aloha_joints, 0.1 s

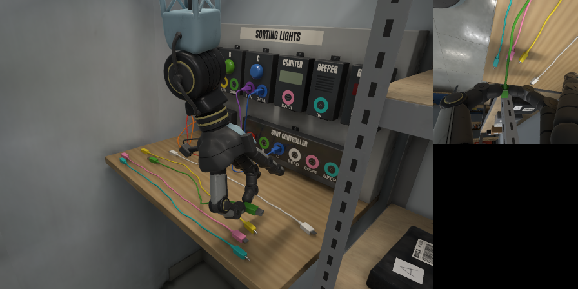R joints 20 49 5 126 53 -21 -90, 594 -208 109, 23 -30 -93, 93 34 12, 9, tips 0 -18 157, 30 118 163, 0 14 159, -30 123 159. Torso joints 741. Camera 255 -535 447, 57 71 -40, 79 -62 3
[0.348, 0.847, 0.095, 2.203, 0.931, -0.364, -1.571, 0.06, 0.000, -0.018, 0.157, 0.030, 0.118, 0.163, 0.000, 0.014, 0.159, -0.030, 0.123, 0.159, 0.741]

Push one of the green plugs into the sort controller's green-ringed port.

[0.366, 0.800, 0.156, 2.290, 0.801, -0.395, -1.590, 0.00, 0.000, -0.001, 0.147, 0.030, 0.119, 0.162, 0.000, -0.013, 0.141, -0.030, 0.127, 0.155, 0.741]
